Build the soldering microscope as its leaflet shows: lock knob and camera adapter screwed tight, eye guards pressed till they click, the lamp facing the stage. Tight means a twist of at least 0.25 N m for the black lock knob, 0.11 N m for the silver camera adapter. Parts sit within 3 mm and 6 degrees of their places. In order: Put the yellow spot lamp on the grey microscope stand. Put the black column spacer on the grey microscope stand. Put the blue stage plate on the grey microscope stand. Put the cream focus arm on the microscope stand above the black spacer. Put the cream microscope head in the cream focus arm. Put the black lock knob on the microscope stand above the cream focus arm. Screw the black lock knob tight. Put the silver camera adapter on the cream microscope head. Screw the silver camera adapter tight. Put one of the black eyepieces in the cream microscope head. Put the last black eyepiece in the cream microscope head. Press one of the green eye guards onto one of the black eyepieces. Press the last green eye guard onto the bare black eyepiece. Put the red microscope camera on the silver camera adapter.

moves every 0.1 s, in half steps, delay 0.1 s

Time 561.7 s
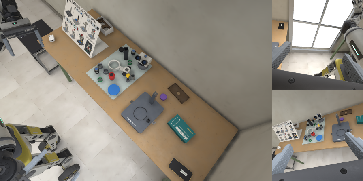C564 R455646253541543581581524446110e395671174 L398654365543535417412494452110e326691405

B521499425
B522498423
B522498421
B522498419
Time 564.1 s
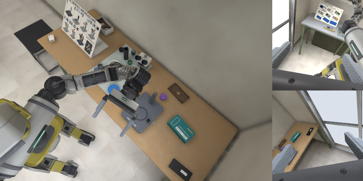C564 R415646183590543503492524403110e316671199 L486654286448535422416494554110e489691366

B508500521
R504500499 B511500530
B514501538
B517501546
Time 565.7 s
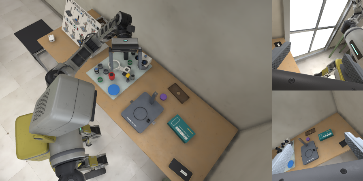C564 R520646229564543564560524424110e437671172 L501654353515535408402494482110e449691413

B526502570
B524502565
B521502558
B519501552
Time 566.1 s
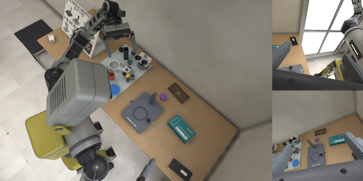C564 R538646251551543574573524436110e463671179 L497654369531535412407494464110e436691419

L500500498 B517500545
L502500498 B514500537
R500500498 B510500528
B507500520
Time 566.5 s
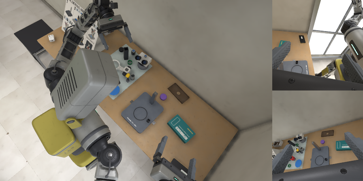C564 R549646268541543580581524446110e485671188 L493654380542535416412494453110e425691422

B504500511
R499500496
hold
L500500498
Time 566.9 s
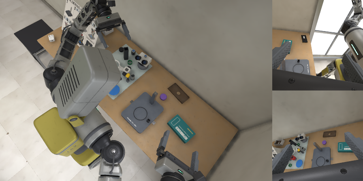C564 R551646272539543581582524448110e490671191 L491654383545535418413494450110e422691422

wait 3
L500500500
hold
hold
L500502500
L504510501501498504500
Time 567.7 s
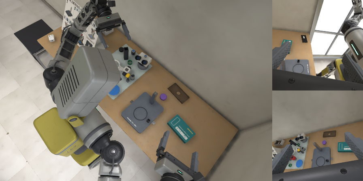C564 R550646272539543581582524448110e490671191 L491654382545535418413494450110e422691422

L513526504504492512500
L521546507505486519500e502512498
L528562510506482527500e508518497
L532580513509476535500e508520497
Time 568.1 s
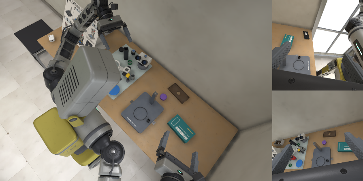C564 R550646272539543581582524448110e490671191 L495662383546542422419486444110e422693422

L535598517512468541500e503526495
L534610521515462544500e505530493
L530618526515458544500e505530493
L525622529517452544500e503534491
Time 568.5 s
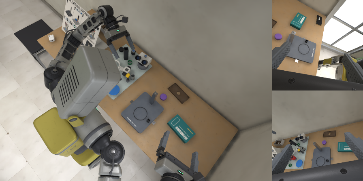C564 R550646272539543581582524448110e490671191 L501681387548561437439471426110e423697421

L519622534519448544500e503532491
L513618534520444539500e502532490
L505614536521442535500e502538488
L501602536523442529500e502538486
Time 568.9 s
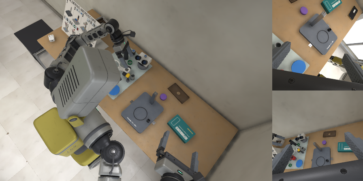C564 R550646272539543581582524448110e490671191 L506711395543585469488471405110e424707418

L497590535523442521500e500536486
L495576531522442515500e496534486
L492564527522446509500e500534484
L491552524521450503500e498532484
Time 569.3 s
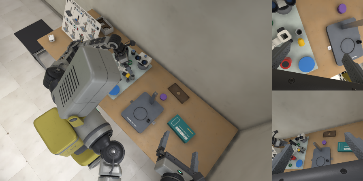C564 R550646272539543581582524448110e490671191 L505728401536593497529486405110e424713415

L490540518518456499500e494528487
L492530513516462496500e496524486
L494522511513468494500e496520488
L495516507511474492500e497516490
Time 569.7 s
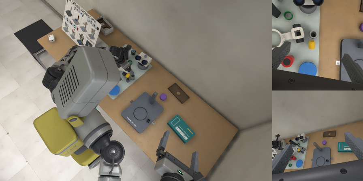C564 R550646272539543581582524448110e490671191 L503738406533591525562499422110e423720412

L497510505507482495500e499512492
L496506503506488497500
hold
L500500500
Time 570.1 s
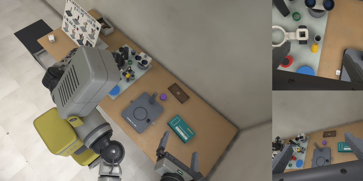C564 R550646272539543581582524448110e490671191 L503740407533588533571500430110e423722410

hold
hold
L502518502500500500460e491496505
L505540503500500500460e483494507
L505558505500500500467e480504499
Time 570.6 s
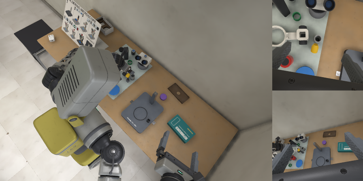C564 R550646272539543581582524448110e490671191 L503742407533588534572500430093e422722411

L505568505
L505574505
L505574505500502500500
L505570503
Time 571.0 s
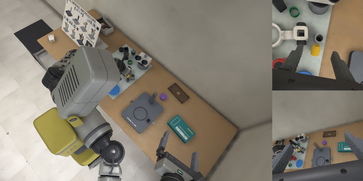C564 R550646272539543581582524448110e490671191 L504758408532588534572500430060e418725408

L505564503
L505548503
L504532501
L502516500
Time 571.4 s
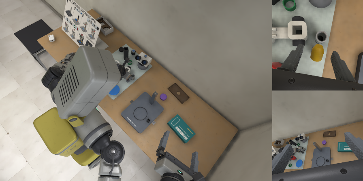C564 R550646272539543581582524448110e490671191 L505771409533588534571500430060e417728406

hold
hold
L498500502500500500460
L500500502500500500460
